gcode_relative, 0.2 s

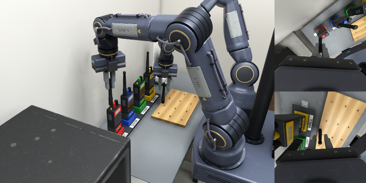R 400 -152 103, 0 0 -100, -94 -34 0, 27. L 489 190 269, 0 0 -100, -61 -79 0, 10. Base. Camera 17 915 763, 38 -77 -52, -89 -45 1

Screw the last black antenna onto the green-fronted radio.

T1 G91 G1 X0.5 Y0.6 Z-0.8 A0.0 B0.0 C0.0 S0.0
T2 G91 G1 X0.0 Y0.0 Z0.0 A0.0 B0.0 C0.0 S0.0
